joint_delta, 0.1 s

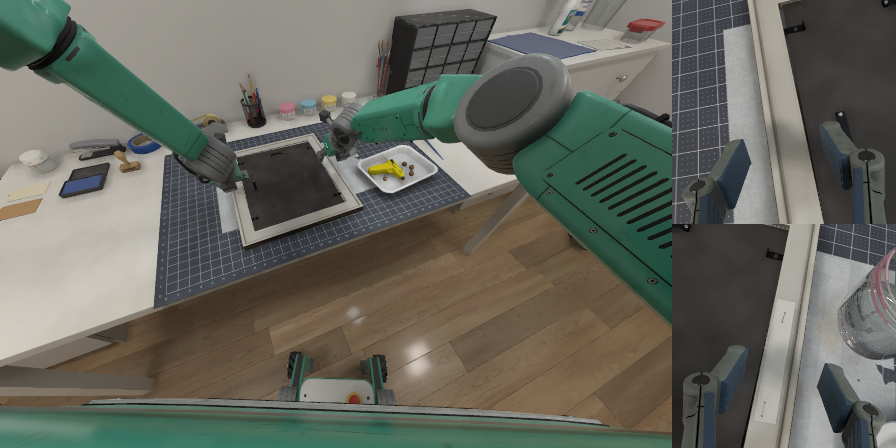R joints 96 -11 38 44 115 25 31, 746 42 827, 55 27 -79, 43 -90 0, 56. L joints 121 10 13 103 55 34 139, 612 324 826, 56 26 -78, 43 -90 0, 56. Torso joints 283. Base. Camera 120 4 1278, 60 2 -80, 3 -100 0

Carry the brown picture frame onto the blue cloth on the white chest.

R474493515458506513469500 L487502500487496498499500
